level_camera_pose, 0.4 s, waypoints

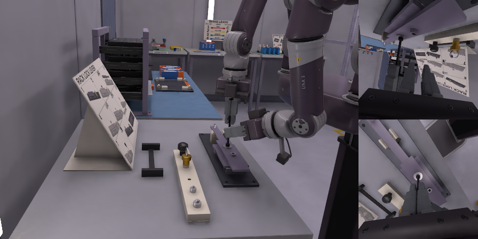R 167 279 875, 1 100 1, 94 -1 -35, 6. L 161 290 798, -60 41 69, -76 -1 -65, 18. Base. Camera 419, 1 31 95, 100 -5 0
R542570469501600501594499465006 L540573449440541569424499435018 B500500500

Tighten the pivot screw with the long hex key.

R542570469500600500572500431000 L540572449441541569424500435018
